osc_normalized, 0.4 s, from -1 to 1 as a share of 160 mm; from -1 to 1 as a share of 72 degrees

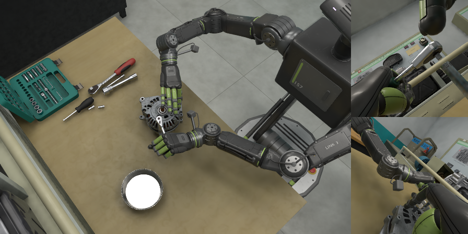R 434 -325 874, 26 38 -89, 49 74 46, 96, tips 17 -31 114, 22 72 129, 4 133 117, -16 136 106, -38 125 83. L 640 -218 888, 85 -26 -45, -42 16 -89, 0, tips 24 -67 106, 21 -45 62, 6 -40 64, -10 -39 62, -18 -34 50. Camera 855 181 1968, -30 -37 -88, -76 65 -1

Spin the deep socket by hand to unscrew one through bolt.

[-0.004, -0.008, 0.042, -0.003, 0.000, -0.004, -1.00, 0.000, 0.000, 0.000, 0.000, 0.000, 0.000, 0.000, 0.000, 0.000, 0.000, 0.000, 0.000, 0.000, 0.000, 0.000, 0.006, 0.032, 0.017, 0.001, 0.003, -0.014, 1.00, 0.000, 0.000, 0.000, 0.000, 0.000, 0.000, 0.000, 0.000, 0.000, 0.000, 0.000, 0.000, 0.000, 0.000, 0.000]
